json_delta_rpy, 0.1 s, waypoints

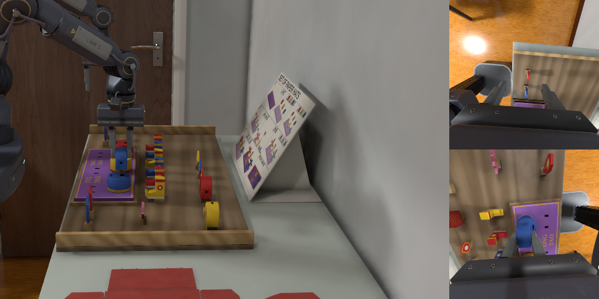R 453 -136 128, 0 -1 -100, -100 1 0, 27. L 372 365 183, 0 0 -100, 100 0 0, 74. Base. Camera 515 -1694 631, 12 95 -30, 99 -11 4

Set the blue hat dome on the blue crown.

{"right": {"position": {"x": 0.3, "y": 0.2, "z": -2.6}, "rotation": {"roll": 0.3, "pitch": 0.2, "yaw": 0.5}, "grip": 0.22}, "left": {"position": {"x": 0.5, "y": -0.8, "z": -0.6}}, "base": {"forward": -0.5, "left": -0.6, "turn_left": 0.0}}
